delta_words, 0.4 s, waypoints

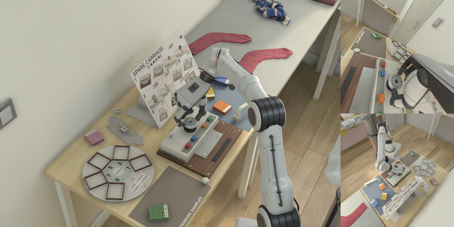R 101 1298 1282, -3 100 -4, -84 -5 -54, 33, tips 21 29 163, 22 104 163, 9 64 89, -14 61 79, -31 59 72. Base. Camera 1391, 1 70 72, 100 -1 0

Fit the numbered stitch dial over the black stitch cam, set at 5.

R right 1 down 9 tipaway 0 close 15t501510498i501490497m500500500r500500500l501500501 B500500500
